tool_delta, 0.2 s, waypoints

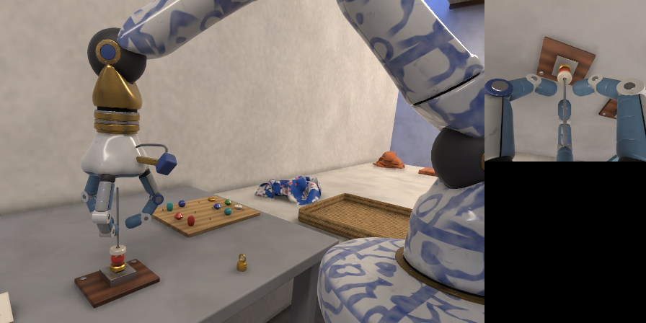R -178 187 419, -1 100 0, -82 -1 -58, 23, tips 0 -20 131, 17 9 131, -17 9 132. Base. Camera 272, 1 16 99, 100 -7 0

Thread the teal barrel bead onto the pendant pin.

R500499458500500501503t500499501i501501501m498502500 B500500500
